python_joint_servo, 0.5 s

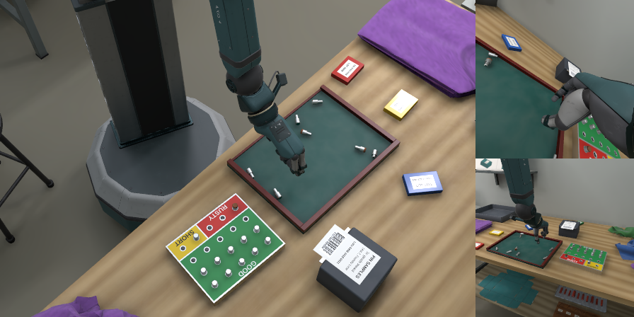R joints -19 69 99 -31 7, 595 201 73, 7 10 -99, 97 22 9, 22, tips 15 21 124, 15 73 126, 6 43 74. Torso joints 840. Camera 1164 -145 1133, -50 19 -84, 38 93 -1
arm.servo_j([-0.325, 1.209, 1.736, -0.543, 0.127])
arm.gripper.move(0.022)
arm.move_thumb(0.015, 0.021, 0.124)
arm.move_index(0.015, 0.073, 0.126)
arm.move_middle(0.006, 0.043, 0.074)
torso.move(0.840)

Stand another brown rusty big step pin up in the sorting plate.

arm.servo_j([-0.570, 1.230, 1.810, -0.562, -0.222])
